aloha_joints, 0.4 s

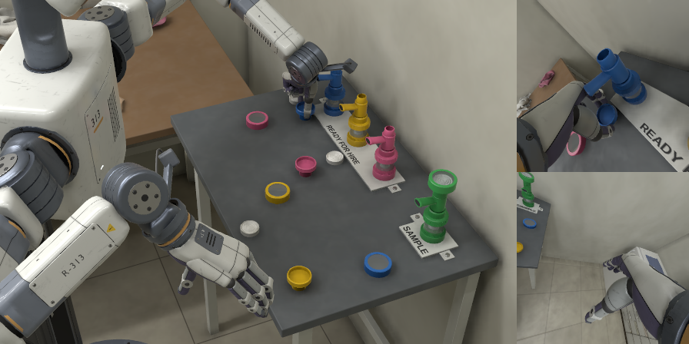R joints 114 89 -84 135 85 -86 47, 400 -330 319, 0 0 -100, 100 0 0, 96, tips 15 -12 123, 21 106 124, 4 106 125, -13 107 122, -28 104 102. L joints 95 71 -123 102 60 -90 140, 443 515 37, 0 0 -100, 21 -98 0, 44, tips 15 -16 125, 24 -75 125, 7 -75 126, -10 -40 66, -21 -39 60. Torso joints 740. Base. Camera 561 -1046 1186, -11 74 -66, 99 14 -1
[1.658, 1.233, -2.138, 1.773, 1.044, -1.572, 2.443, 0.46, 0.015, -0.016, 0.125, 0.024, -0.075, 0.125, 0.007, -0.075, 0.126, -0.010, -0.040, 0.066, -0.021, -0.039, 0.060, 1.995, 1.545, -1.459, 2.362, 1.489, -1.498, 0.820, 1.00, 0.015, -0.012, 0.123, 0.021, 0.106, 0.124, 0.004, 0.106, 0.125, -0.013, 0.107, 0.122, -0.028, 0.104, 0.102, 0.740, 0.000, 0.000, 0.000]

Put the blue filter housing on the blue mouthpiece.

[1.786, 1.394, -2.076, 1.902, 0.989, -1.676, 2.230, 0.28, 0.016, -0.032, 0.121, 0.023, -0.068, 0.124, 0.006, -0.069, 0.124, -0.010, -0.040, 0.063, -0.020, -0.039, 0.057, 1.995, 1.546, -1.458, 2.363, 1.489, -1.498, 0.820, 1.00, 0.015, -0.012, 0.123, 0.021, 0.106, 0.124, 0.004, 0.106, 0.125, -0.013, 0.107, 0.122, -0.028, 0.104, 0.102, 0.740, 0.000, 0.000, 0.000]
